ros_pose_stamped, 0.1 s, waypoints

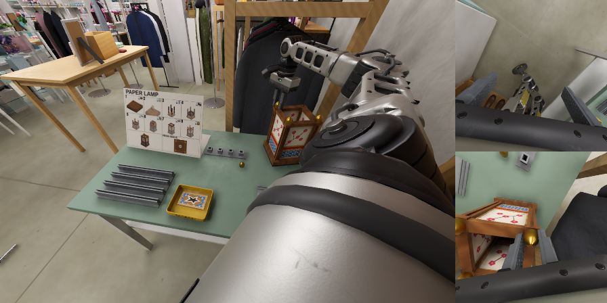R 317 -670 254, -1 0 -100, 93 -36 -1, 24. L 240 400 331, 0 0 -100, 79 -62 0, 110. Base. Head -50 45. Camera 92 -62 574, 46 -54 -71, -77 -64 0
right_pose: {position: {x: 0.3171, y: -0.6702, z: 0.2538}, orientation: {x: -0.825, y: -0.565, z: 0.002, w: 0.003}}
right_gripper: {position: 0.0239}
left_pose: {position: {x: 0.2397, y: 0.4001, z: 0.3313}, orientation: {x: 0.900, y: 0.437, z: -0.001, w: 0.000}}
left_gripper: {position: 0.1100}
base: {forward: 0.0000, left: 0.0000, turn_left: 0.000}
head: {pan: -0.872, tilt: 0.784}

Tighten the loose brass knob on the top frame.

right_pose: {position: {x: 0.3172, y: -0.6701, z: 0.2536}, orientation: {x: -0.826, y: -0.564, z: 0.002, w: 0.003}}
right_gripper: {position: 0.0004}
left_pose: {position: {x: 0.2387, y: 0.3999, z: 0.3313}, orientation: {x: 0.900, y: 0.437, z: -0.001, w: 0.000}}
head: {pan: -0.869, tilt: 0.784}
